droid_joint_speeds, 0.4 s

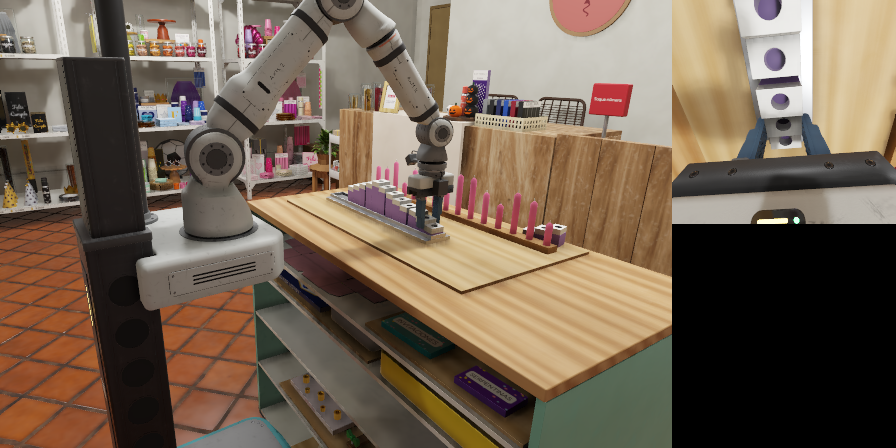R joints 15 35 109 0 36 78, 553 -131 52, 0 0 -100, 100 -4 0, 40. Torso joints 536. Base. Camera -263 -933 409, 53 79 -31, 83 -55 1

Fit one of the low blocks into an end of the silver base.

[-0.07, -0.04, 0.02, -0.27, 0.00, 0.29, 0.99, 0.000, 0.000, 0.000, 0.000]
